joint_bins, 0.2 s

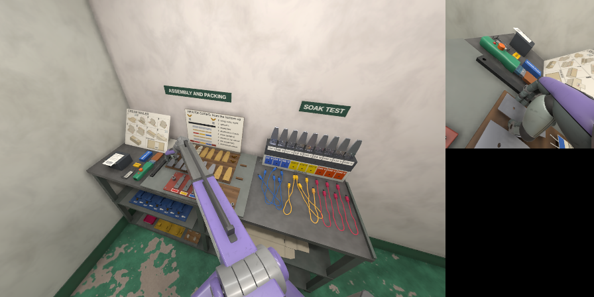R joints 17 83 299 33 -59 -59, 885 -155 834, 3 2 -100, 86 50 4, 37, tips 15 21 122, 23 73 123, 6 73 123, -8 28 68, -16 31 59. Torso joints 624. Base. Camera 21 113 1616, 59 -52 -62, -66 -75 0

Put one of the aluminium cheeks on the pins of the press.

128 131 127 127 126 130 61 127 128 128 128 128 128 128 128 128 128 128 127 128 128 127 128 128 128 128
